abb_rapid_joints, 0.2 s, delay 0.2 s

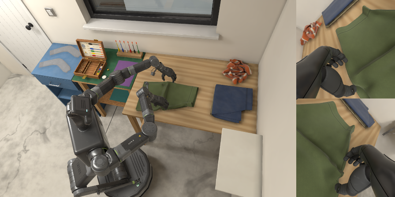R joints 84 -12 -90 67 44 -98 104, 523 125 55, 0 0 -100, 90 -44 0, 62, tips 15 9 124, 21 85 125, 4 86 125, -13 86 121, -28 88 109. L joints 75 33 -54 43 85 -65 -42, 681 309 55, 0 0 -100, -76 65 0, 62, tips 15 -8 124, 21 -85 125, 4 -85 125, -13 -86 122, -28 -88 109. Torso joints 247. Base. Camera 303 -658 1401, 10 55 -83, 91 -39 -15
T_ROB_R: MoveAbsJ [84.2,-11.7,-90.2,67.3,44.0,-97.7,103.8], vmax, fine, tool0;
T_ROB_R: g_MoveTo 61.8;
T_ROB_R: Set_thumb [15.1,8.8,124.2];
T_ROB_R: Set_index [21.3,85.4,125.3];
T_ROB_R: Set_middle [3.6,85.7,125.2];
T_ROB_R: Set_ring [-12.9,86.0,121.1];
T_ROB_R: Set_little [-27.7,87.8,109.3];
T_ROB_L: MoveAbsJ [75.3,33.0,-54.4,42.9,84.5,-64.5,-41.7], vmax, fine, tool0;
T_ROB_L: g_MoveTo 61.7;
T_ROB_L: Set_thumb [14.8,-8.4,124.3];
T_ROB_L: Set_index [21.1,-85.2,125.4];
T_ROB_L: Set_middle [3.7,-84.9,125.0];
T_ROB_L: Set_ring [-12.9,-85.7,121.5];
T_ROB_L: Set_little [-27.9,-88.0,108.9];
Set_torso [247.2];
Set_base [0.0,0.0,0.0];

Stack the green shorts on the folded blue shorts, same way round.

T_ROB_R: MoveAbsJ [82.2,-13.7,-91.5,62.8,42.2,-94.9,103.4], vmax, fine, tool0;
T_ROB_R: g_MoveTo 62.1;
T_ROB_R: Set_thumb [15.4,7.8,124.3];
T_ROB_R: Set_index [21.3,85.6,125.3];
T_ROB_R: Set_middle [3.6,85.6,125.2];
T_ROB_R: Set_ring [-12.9,86.0,121.0];
T_ROB_R: Set_little [-27.6,88.2,109.2];
T_ROB_L: MoveAbsJ [73.7,31.8,-53.9,40.3,84.6,-62.8,-44.2], vmax, fine, tool0;
T_ROB_L: g_MoveTo 62.0;
T_ROB_L: Set_thumb [14.7,-8.4,124.7];
T_ROB_L: Set_index [21.1,-85.6,125.3];
T_ROB_L: Set_middle [3.7,-85.1,125.1];
T_ROB_L: Set_ring [-12.9,-85.9,121.5];
T_ROB_L: Set_little [-27.7,-87.4,108.8];
Set_base [0.1,-0.1,0.0];
